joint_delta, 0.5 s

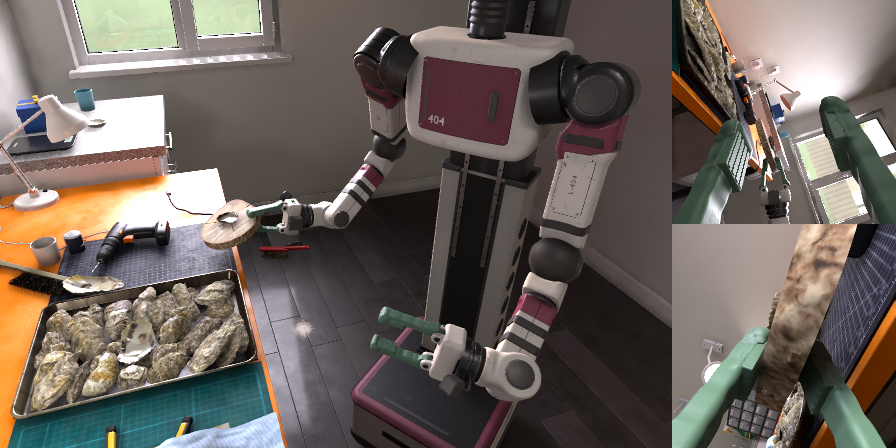R joints -35 13 88 40 48 -109, 247 -460 734, 86 -49 17, 15 -8 -99, 19. L joints 11 3 52 -68 78 -32, 439 44 792, 32 -93 18, -6 17 98, 49. Torso joints 682. Camera 935 319 1337, -68 -51 -52, -60 80 -1

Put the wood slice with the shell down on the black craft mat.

R574509364503562526482 L499500501501501500500
